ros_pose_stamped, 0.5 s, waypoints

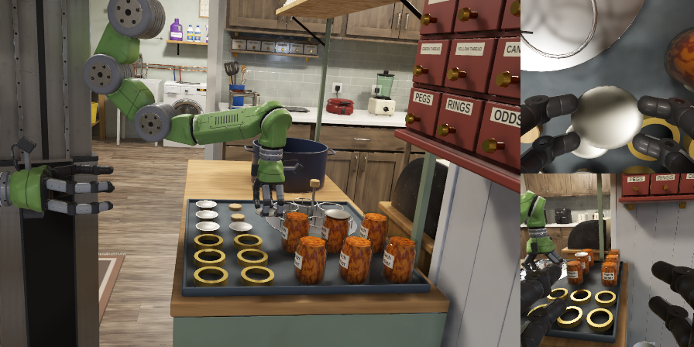R 436 40 231, 31 95 0, 95 -31 0, 81, tips 18 -49 147, 18 48 147, -18 48 147, -18 -48 147. L 325 493 72, 1 0 -100, 93 -36 0, 47, tips 18 32 133, 18 -31 133, -18 -31 133, -18 31 133. Base. Camera 1209 -170 485, -78 56 -27, 57 82 7
right_pose: {position: {x: 0.4363, y: 0.0399, z: 0.2314}, orientation: {x: -0.572, y: -0.417, z: -0.573, w: 0.413}}
right_gripper: {position: 0.0807}
right_thumb: {thumb_x: 0.0184, thumb_y: -0.0485, thumb_z: 0.1471}
right_index: {index_x: 0.0184, index_y: 0.0482, index_z: 0.1469}
right_middle: {middle_x: -0.0184, middle_y: 0.0482, middle_z: 0.1470}
right_ring: {ring_x: -0.0184, ring_y: -0.0482, ring_z: 0.1470}
left_pose: {position: {x: 0.3250, y: 0.4931, z: 0.0718}, orientation: {x: 0.824, y: 0.566, z: 0.002, w: 0.001}}
left_gripper: {position: 0.0466}
left_thumb: {thumb_x: 0.0185, thumb_y: 0.0317, thumb_z: 0.1329}
left_index: {index_x: 0.0184, index_y: -0.0310, index_z: 0.1329}
left_middle: {middle_x: -0.0184, middle_y: -0.0311, middle_z: 0.1329}
left_ring: {ring_x: -0.0184, ring_y: 0.0307, ring_z: 0.1329}
base: {forward: 0.0000, left: 0.0000, turn_left: 0.000}

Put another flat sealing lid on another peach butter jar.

right_pose: {position: {x: 0.4364, y: 0.0398, z: 0.2314}, orientation: {x: -0.572, y: -0.417, z: -0.573, w: 0.413}}
right_gripper: {position: 0.0806}
right_thumb: {thumb_x: 0.0184, thumb_y: -0.0487, thumb_z: 0.1471}
right_index: {index_x: 0.0184, index_y: 0.0484, index_z: 0.1470}
right_middle: {middle_x: -0.0184, middle_y: 0.0484, middle_z: 0.1470}
right_ring: {ring_x: -0.0184, ring_y: -0.0484, ring_z: 0.1470}
left_pose: {position: {x: 0.4002, y: 0.4947, z: 0.1500}, orientation: {x: 0.830, y: 0.558, z: 0.000, w: 0.000}}
left_gripper: {position: 0.0319}
left_thumb: {thumb_x: 0.0184, thumb_y: 0.0302, thumb_z: 0.1324}
left_index: {index_x: 0.0184, index_y: -0.0285, index_z: 0.1323}
left_middle: {middle_x: -0.0184, middle_y: -0.0287, middle_z: 0.1322}
left_ring: {ring_x: -0.0184, ring_y: 0.0283, ring_z: 0.1324}
base: {forward: -0.0001, left: 0.0002, turn_left: 0.000}
